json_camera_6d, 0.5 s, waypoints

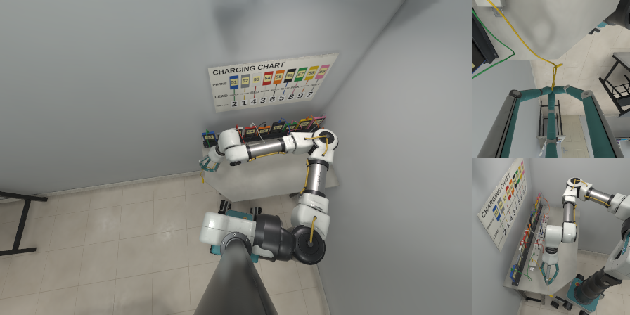R -168 50 942, -49 41 77, -30 75 -59, 0, tips 0 -5 201, 6 5 200, -5 4 201. Base. Camera 1078, 0 -36 -93
{"arm": {"position": [-0.168, 0.050, 0.942], "rotation": [0.817, 0.521, 0.249, -0.299, 0.751, -0.589], "gripper": 0.000, "thumb": [0.000, -0.005, 0.201], "index": [0.006, 0.005, 0.200], "middle": [-0.005, 0.004, 0.201]}, "base": [0.000, 0.000, 0.000]}

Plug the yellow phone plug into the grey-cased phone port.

{"arm": {"position": [-0.182, 0.059, 0.945], "rotation": [0.822, 0.240, 0.517, 0.197, 0.731, -0.653], "gripper": 0.010, "thumb": [0.000, 0.010, 0.195], "index": [-0.009, -0.005, 0.194], "middle": [0.011, -0.007, 0.193]}, "base": [0.000, 0.000, 0.000]}
